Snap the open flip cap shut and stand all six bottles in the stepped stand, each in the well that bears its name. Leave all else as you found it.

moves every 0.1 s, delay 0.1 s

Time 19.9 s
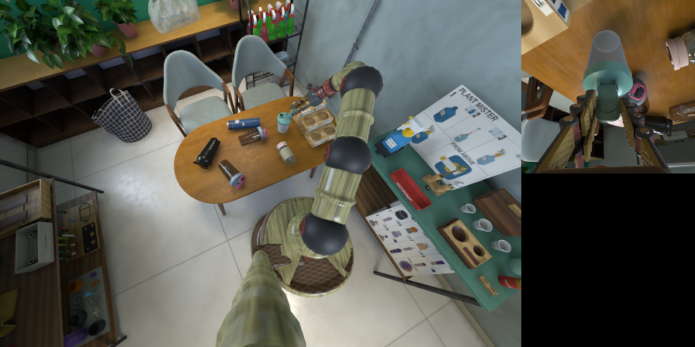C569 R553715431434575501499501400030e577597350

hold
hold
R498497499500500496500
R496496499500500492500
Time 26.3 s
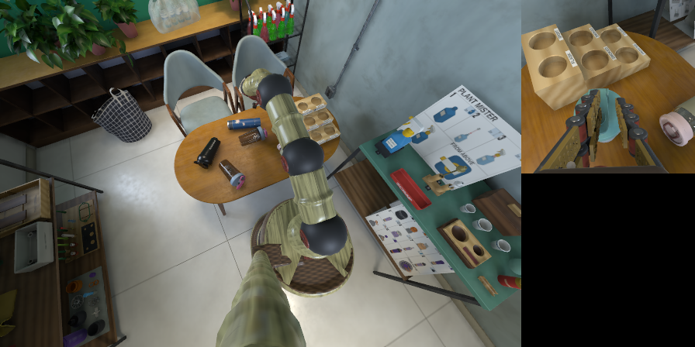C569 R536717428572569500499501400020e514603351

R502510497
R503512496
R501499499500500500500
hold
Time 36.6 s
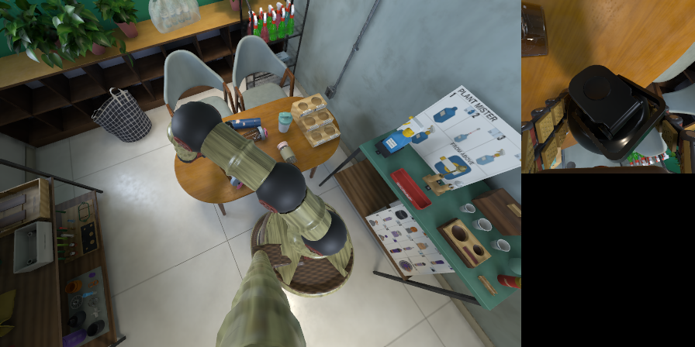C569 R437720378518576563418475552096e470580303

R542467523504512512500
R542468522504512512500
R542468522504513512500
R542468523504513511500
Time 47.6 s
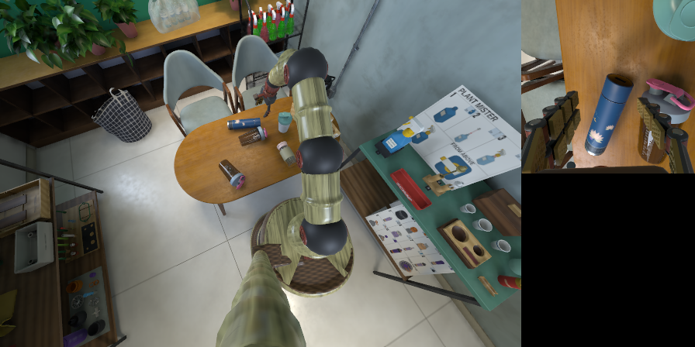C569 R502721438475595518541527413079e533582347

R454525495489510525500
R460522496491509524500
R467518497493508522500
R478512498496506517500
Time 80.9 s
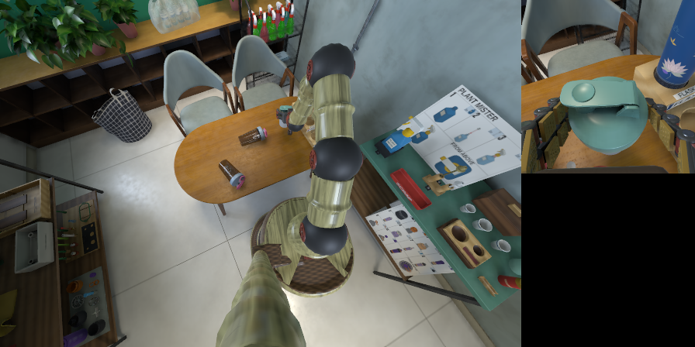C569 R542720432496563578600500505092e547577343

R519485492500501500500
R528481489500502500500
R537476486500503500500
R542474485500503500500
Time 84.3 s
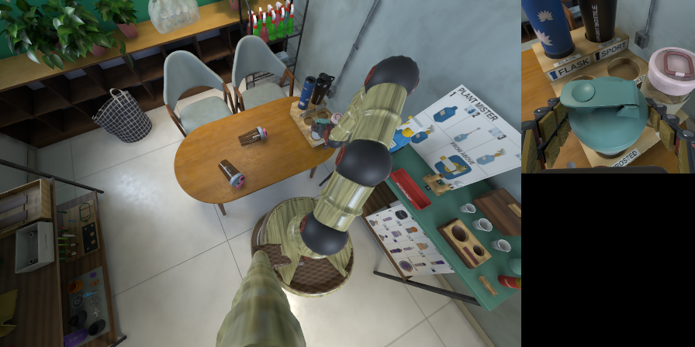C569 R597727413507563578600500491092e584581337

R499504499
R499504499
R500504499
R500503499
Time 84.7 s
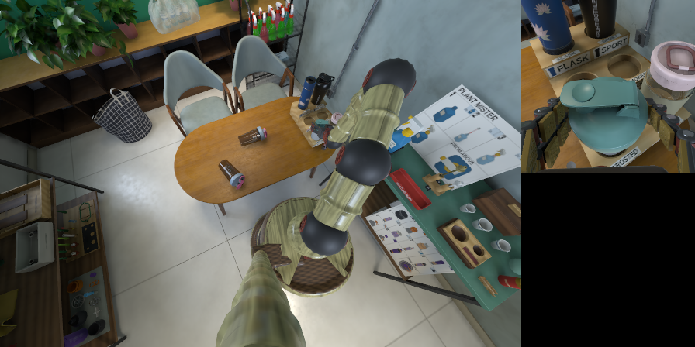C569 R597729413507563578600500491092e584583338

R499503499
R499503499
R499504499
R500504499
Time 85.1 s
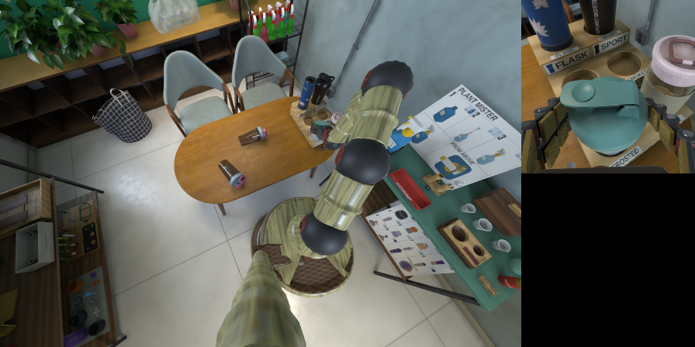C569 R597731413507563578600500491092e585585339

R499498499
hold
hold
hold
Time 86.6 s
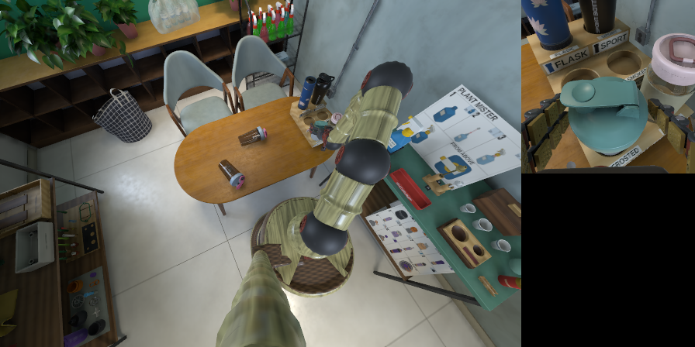C569 R597732413507563578600500491106e585585339

R499495495
R499491489
R498485480
R496480473
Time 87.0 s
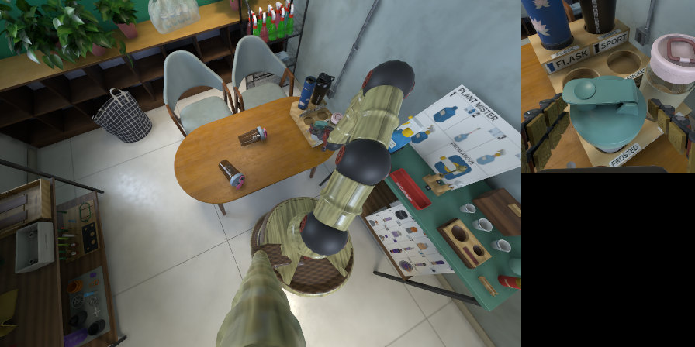C569 R597730411507563578600500491106e585584338

R492478470497502501500
R487480473493505503517
R479486483489508505500
R471494493486510507500
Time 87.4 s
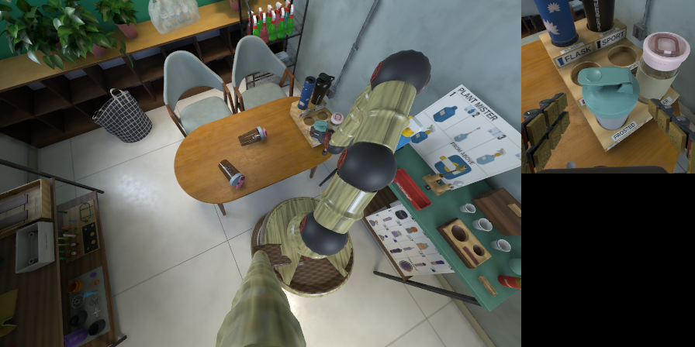C569 R593722399508566574599501488106e582573332

R462499502483510508500
R457502506482510509500
R455502508484509509500
R455503508485509509500
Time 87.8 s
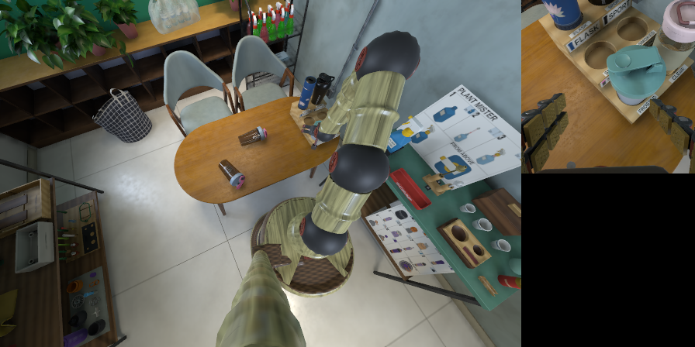C569 R579722399509583556596508472112e567564332

R456503508486509510500
R456503508486510511500
R456503508485512511500
R455503509485514512500
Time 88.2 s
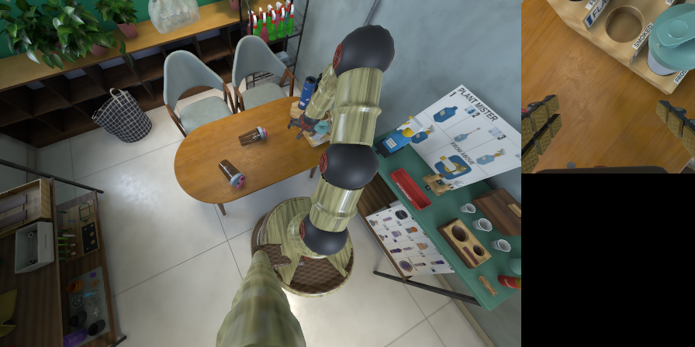C569 R560724402503593536589513456123e555563334

R453503509485515514500
R454503509485515515500
R455502509485514516500
R456503509485514517500
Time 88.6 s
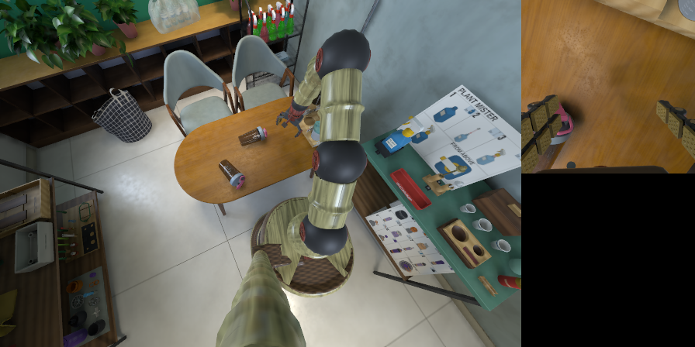C569 R541726406491599514574516434123e548569339

R457503509485514518500
R457503509484513519500
R457503508483512520500
R458502508483512520500
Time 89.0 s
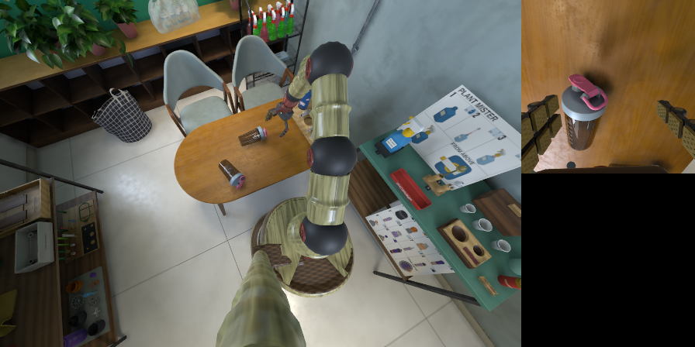C569 R521728409468595495554513417123e546580347

R463502507484510519500
R470501506486508516500
R481501504489505512500
R490500502493503508500
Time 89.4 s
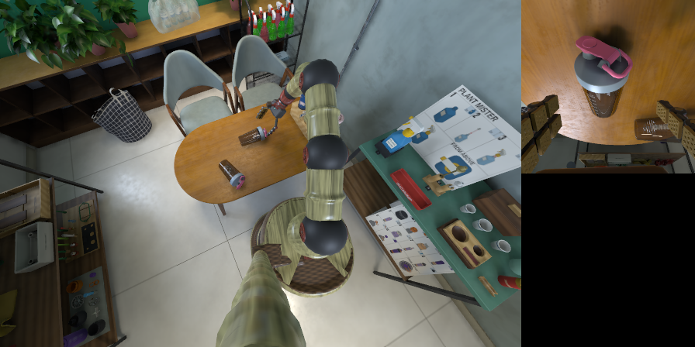C569 R504729412444580479539503408123e546596354

R497499500
R500498499500501502500
R501499499
hold
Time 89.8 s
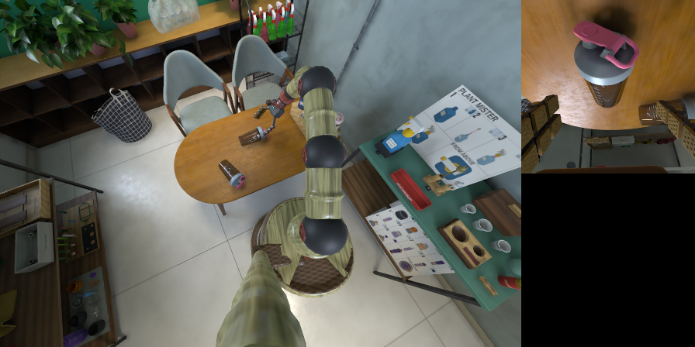C569 R501729413438575476537500407123e547601356

R500500500
R500503500
R501508500500501501500
R501517499
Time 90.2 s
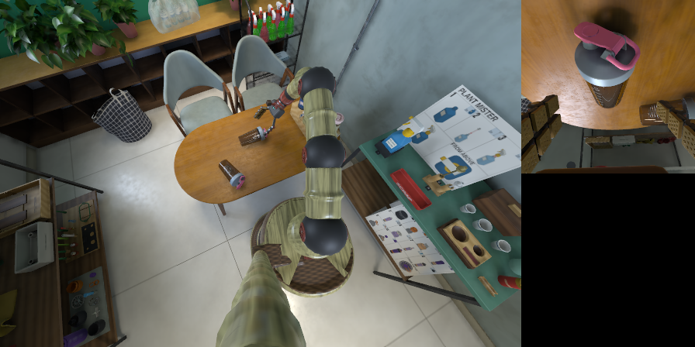C569 R501730413438575476537500407123e547603356

R501524500500501500500
R500529499
R500530499
R500529499
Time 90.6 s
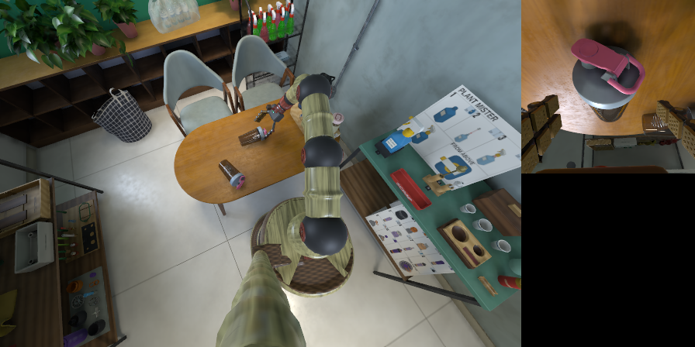C569 R501741414438574476536500407123e547611358

R500525499
R500518499
R501510499
hold
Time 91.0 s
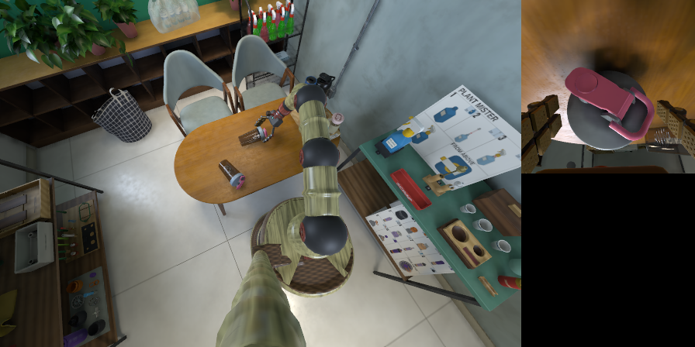C569 R501752413437574476536499407123e547622360

hold
R500499499500500500460
R500499499500500500460
R500499499500500500460
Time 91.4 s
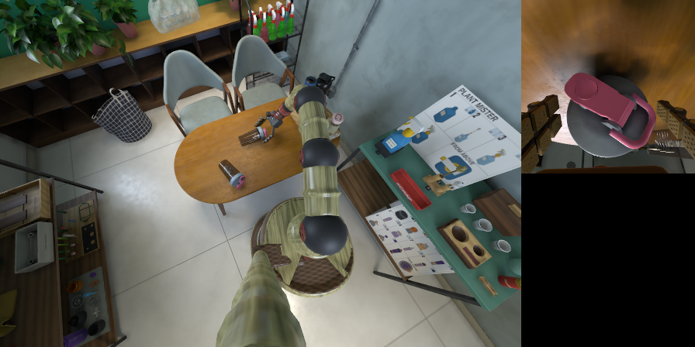C569 R501753414437574476535500407123e547623360

hold
R501498498500500500460
R501498498501500500460
R500498499501500500460
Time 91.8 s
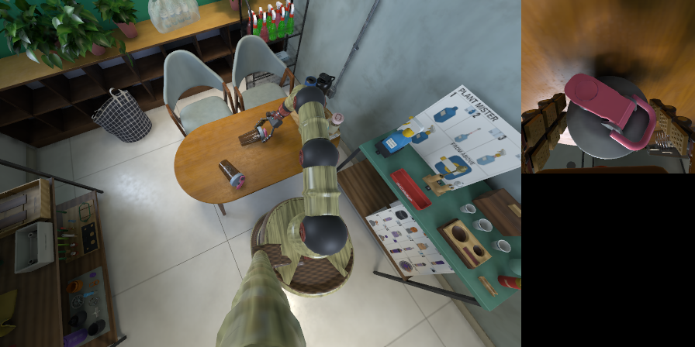C569 R501754413437574476535500407104e547623360

R500498499500500500460
R500498499500500500490
R501498499500500500490
R501498499500500500490
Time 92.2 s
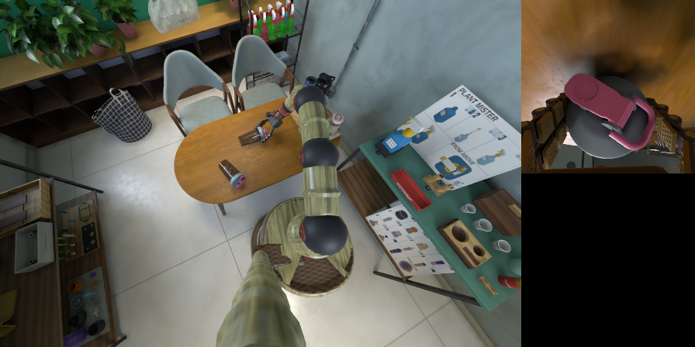C569 R501753413438574476535500407095e547622360

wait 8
R501498499
hold
hold
R501496499
R501488499
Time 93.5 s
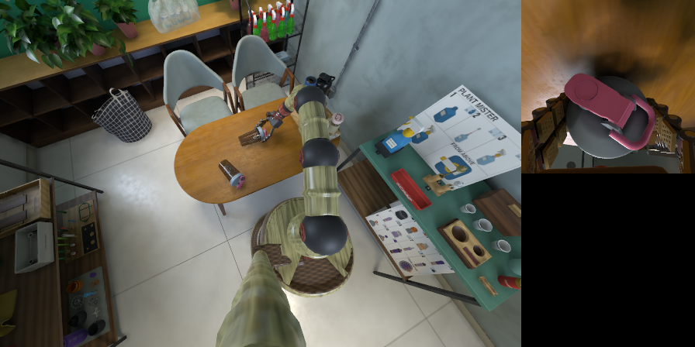C569 R502753413438574476535500407095e547622360

R501479499
R501471499
R501469499
R500473500
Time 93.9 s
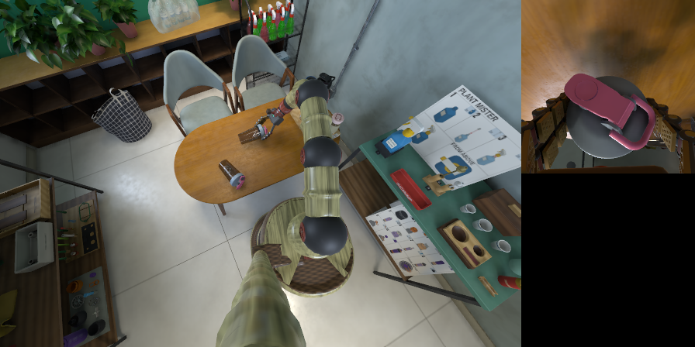C569 R502745413438575477535500406095e547615359

R500481499
R500490499
hold
hold
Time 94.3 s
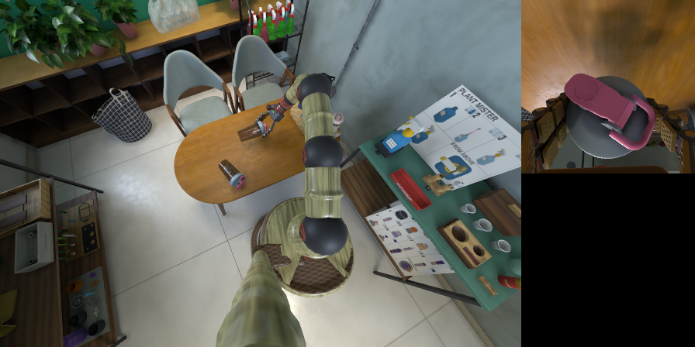C569 R502738414438575476535500406095e547609358

R500498499500500501500
hold
R503496499501500501500
R507493500503500501500
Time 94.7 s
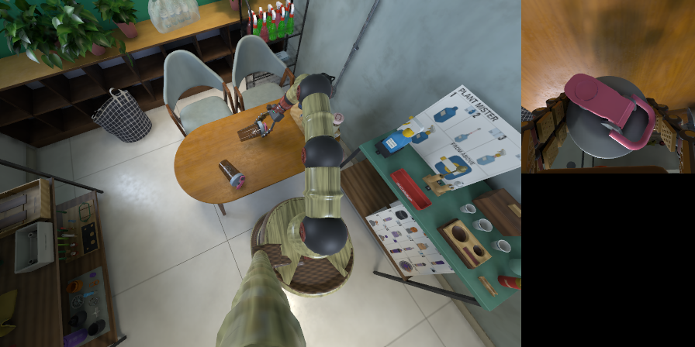C569 R502738413437574476536500407095e547609358

R513487503507499502500
R521479506512498504500
R530472509517497504500
R537467511520497504500
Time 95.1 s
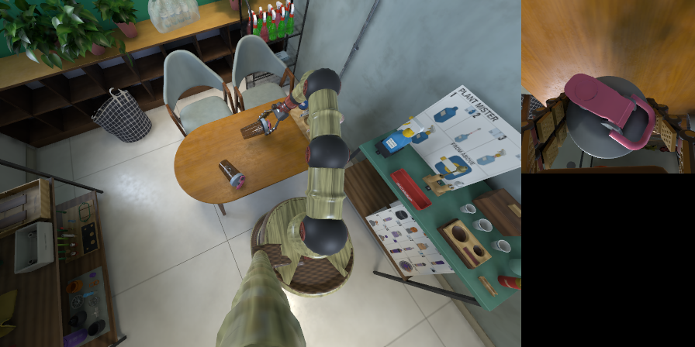C569 R509732415435574486537515408095e552603356

R541464512521497502500
R542464512522496500500
R541465513523496498500
R541465513522496497500
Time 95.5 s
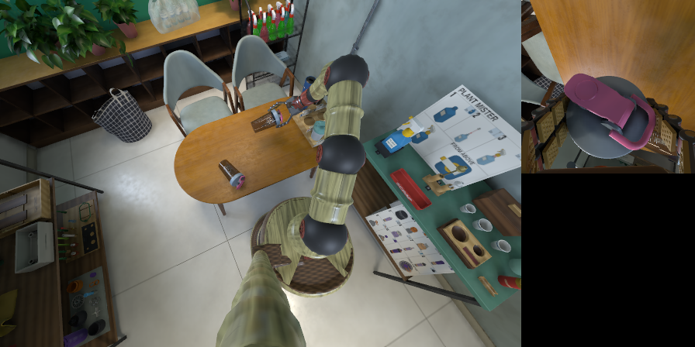C569 R526718422433574507541545421095e562588349

R541465513522496495500
R542465513521497493500
R541465512521497491500
R541464512520497489500
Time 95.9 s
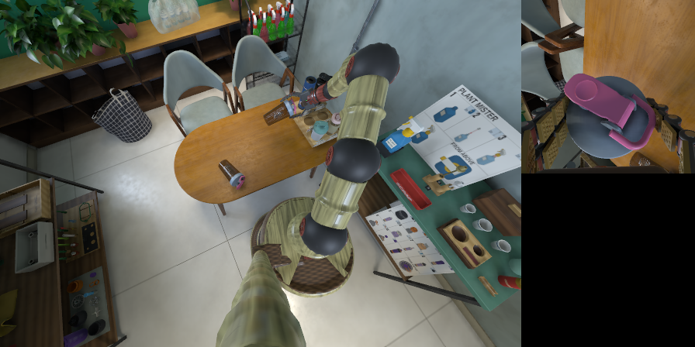C569 R544703428439574529549564441095e570575340

R541464512519497487500
R541464513518497485500
R542467512517497484500
R542471512516497483500
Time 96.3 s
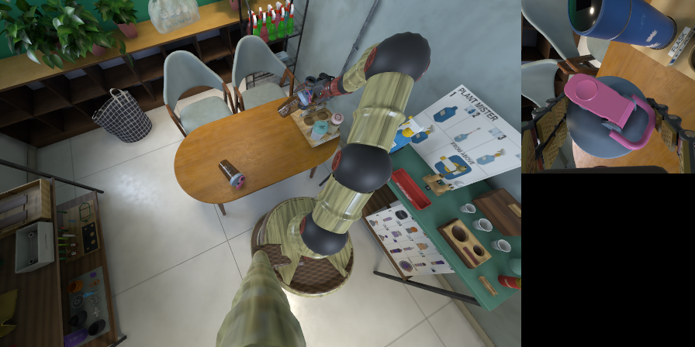C569 R563689434452574547565566464095e574564330

R541477512514497482500
R541485513513497480500
R541493513511497479500
R541500512510497479500
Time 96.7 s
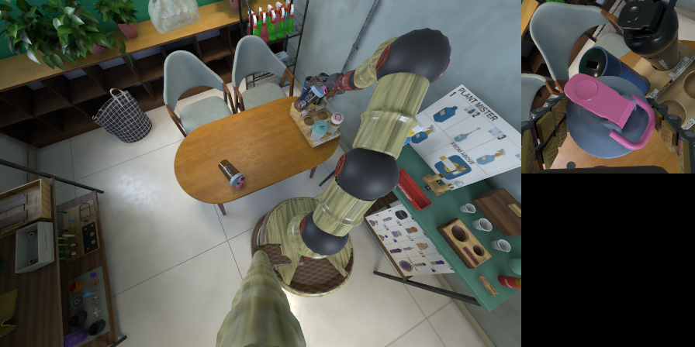C569 R581681440469574560584551480095e576559324

R541509512508497478500
R541519512506498477500
R539528511504498477500
R533535509503498479500
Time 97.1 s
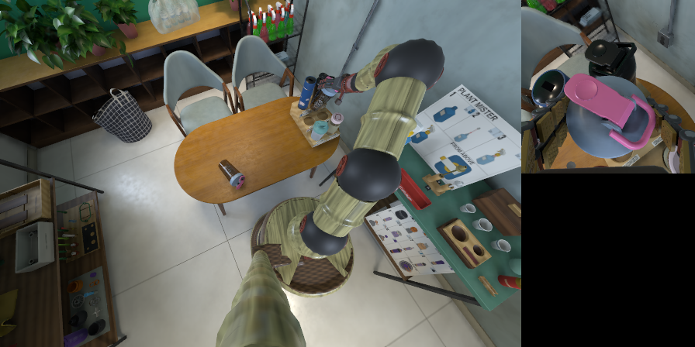C569 R600687446490574567597523489095e578564325

R525536506502499484500
R516533503501500489500
R508525501500500493500
R502516499
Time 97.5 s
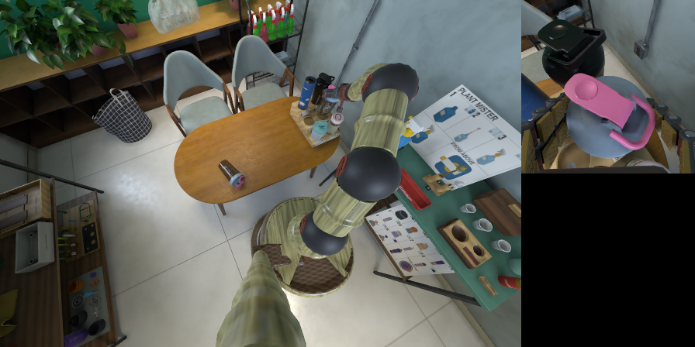C569 R610702448505573568600502492095e579579328

R499508499
hold
hold
hold
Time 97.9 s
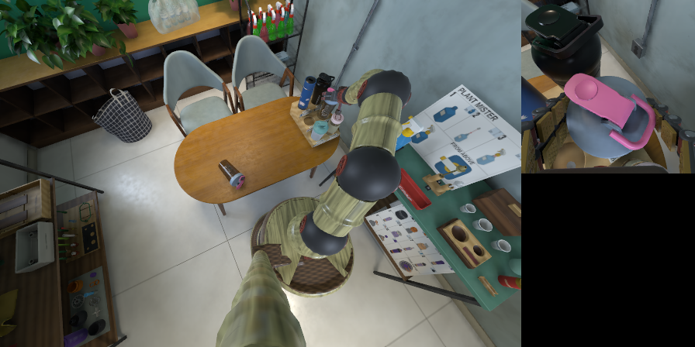C569 R610706449506573568600500491095e579584329

hold
R498499498501500500500
R497499498
hold
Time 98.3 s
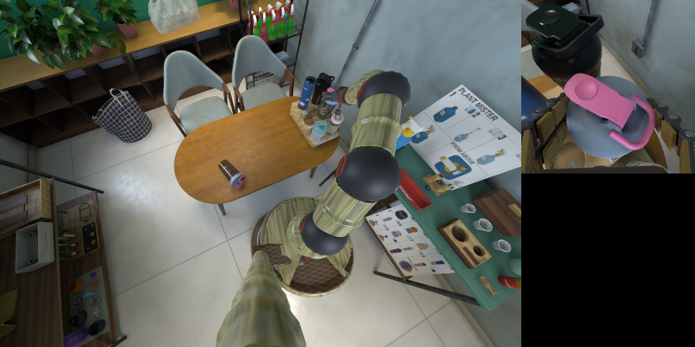C569 R610706449506573568600500491095e579584328

hold
R499498498
hold
hold
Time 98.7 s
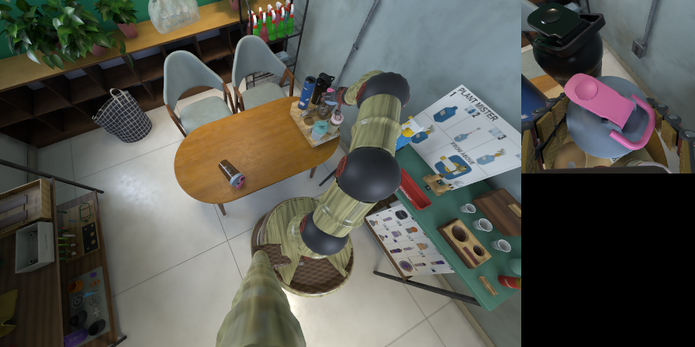C569 R610706449506573568600500491095e579584328

R499499499
R499501499
R499503500
R499503500
R499504499
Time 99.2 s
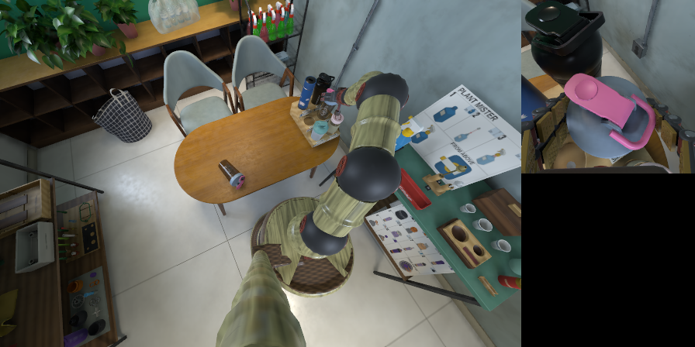C569 R610707449505573568600500491095e579585329

R499504498
R499503498
R499502498
R499504498
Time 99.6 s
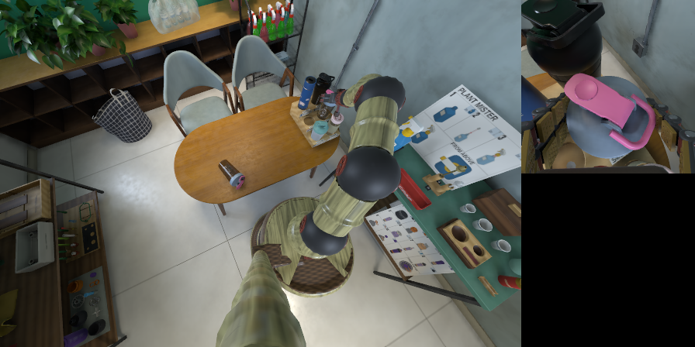C569 R610710449506573568600500492095e579588329

R499504498
R499503499
R499503499
R499504498
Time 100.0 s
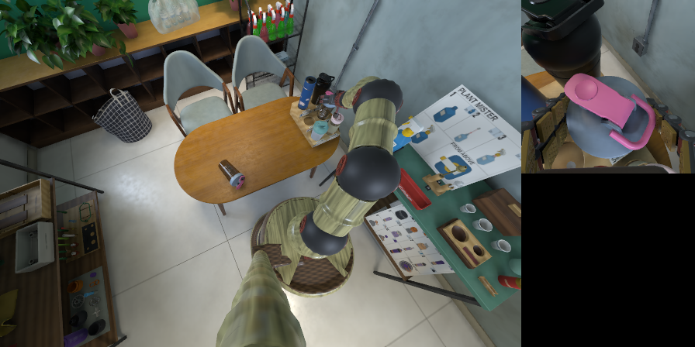C569 R610712449506573568600500491095e579590329

R499504498
R499503499
R499503499
R499506498
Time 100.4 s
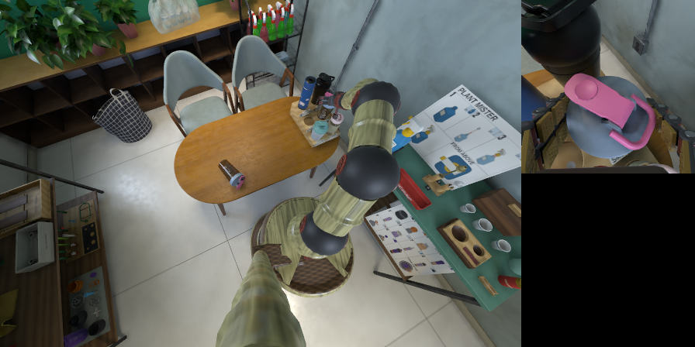C569 R610714449505573568600500491095e579592329

R499498499
hold
hold
hold
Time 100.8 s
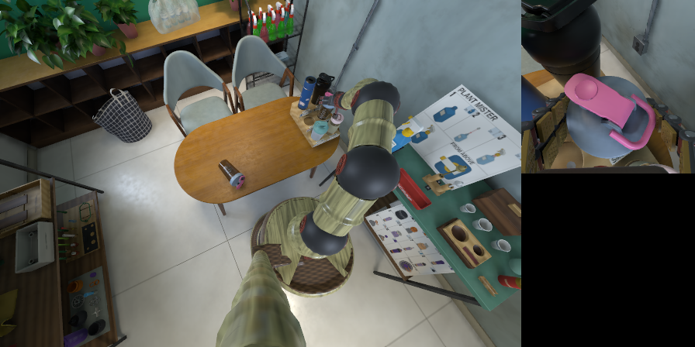C569 R610714449506573568600500491095e579592330

hold
hold
R500499498500500500514
hold
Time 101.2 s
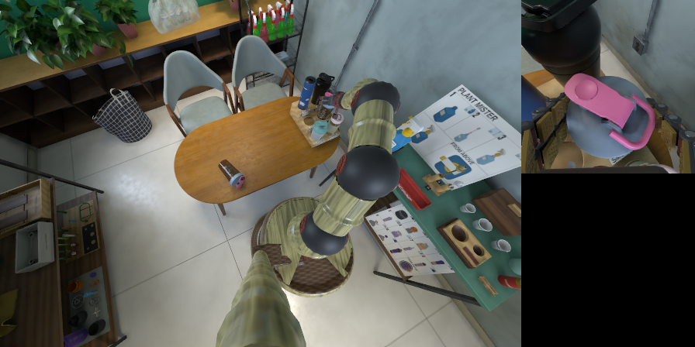C569 R610714449506573568600500492095e579592329

hold
hold
hold
hold
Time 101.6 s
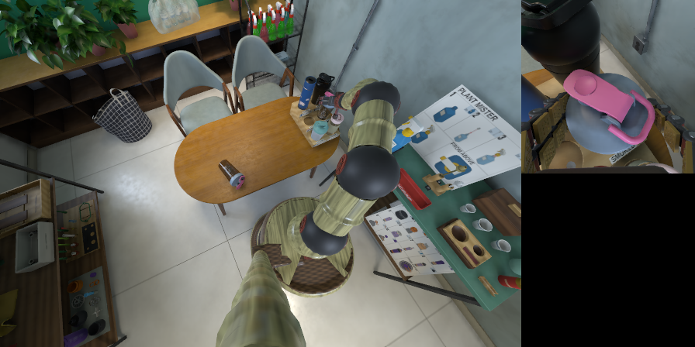C569 R610715449505573568600501492102e579592329

hold
R499497499
R499496498
R498494494
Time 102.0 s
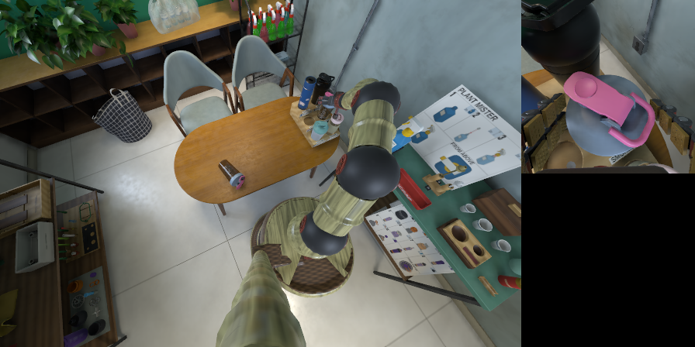C569 R610714449505573568600500492109e579592329

R498490487
R497483477
R495479470500501501500
R491478465500503503500
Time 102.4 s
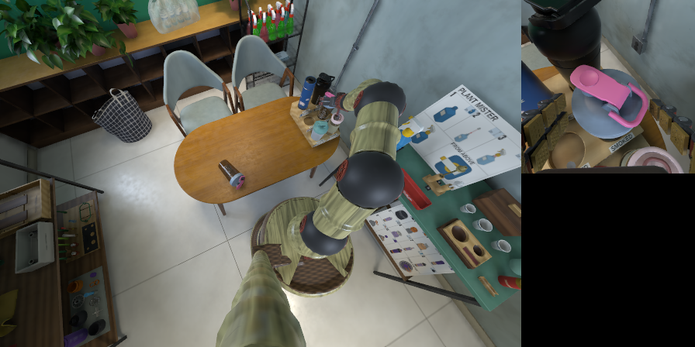C569 R609709442506573568600500491109e578588324

R485482464498507506514
R476490465496513510500
R467498467495517514500
R460505468495520516500
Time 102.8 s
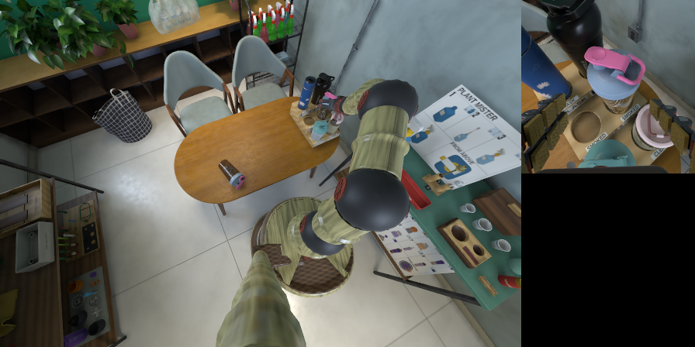C569 R602703428507575565597511477109e573577314

R456507468494521517500
R453508467494521517500
R454508468494520516500
R454509468494519514500
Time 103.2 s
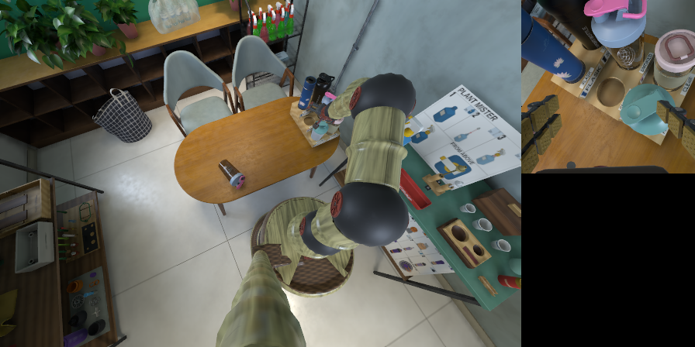C569 R584707414507582557579530447123e564570310

R454508468495519512500
R454509467496518511500
R454508468497517511500
R455508468498517511500
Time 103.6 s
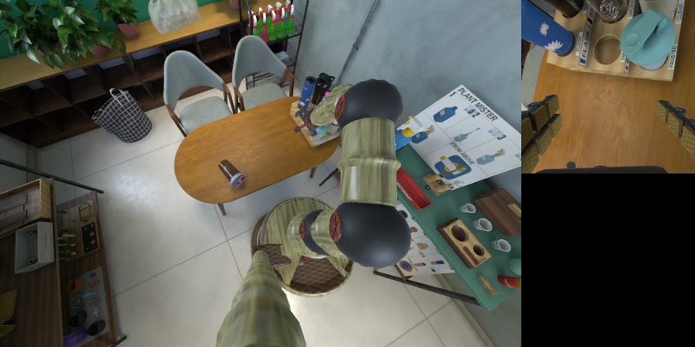C569 R565711401508586550554538425123e555568303

R455508468499517510500
R455508468499517510500
R455508468499516510500
R456508469500515510500
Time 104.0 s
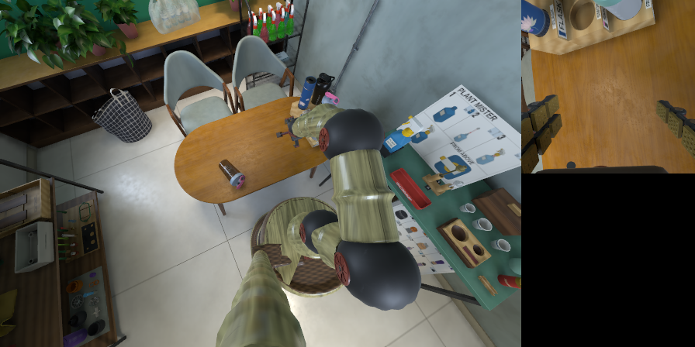C569 R545714387508588547526543414123e546572290

R456508469500515510500
R456508468501514510500
R458518460499513510500
R456509469501512511500
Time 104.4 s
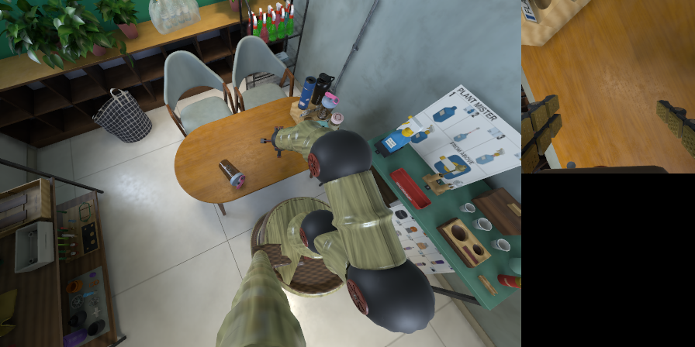C569 R526717375507588547500547412123e540574281

R458515462499511511500
R455507469501510512500
R457511465500508513500
R456507469501507514500
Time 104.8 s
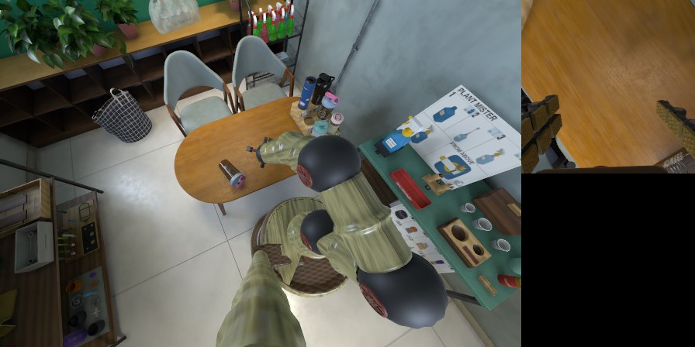C569 R506722361501587548477547415123e534574278

R456508468500507514500
R456507468499508514500
R456507468499509515500
R456507469499511517500
